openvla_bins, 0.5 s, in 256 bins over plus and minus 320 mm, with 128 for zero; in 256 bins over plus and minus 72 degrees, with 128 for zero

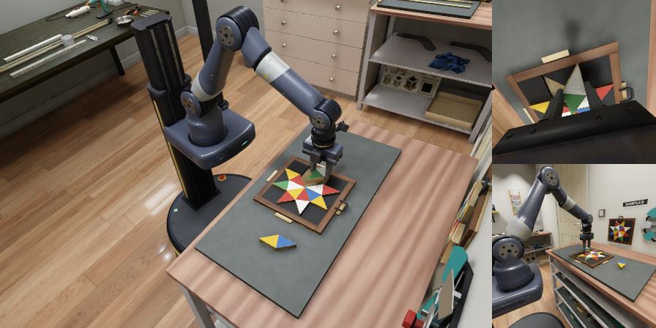R 238 24 1065, 10 71 70, 79 37 -49, 40. Base. Camera 845, -10 -72 -69

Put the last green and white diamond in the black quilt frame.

128 130 129 128 128 128 74 128 128 128
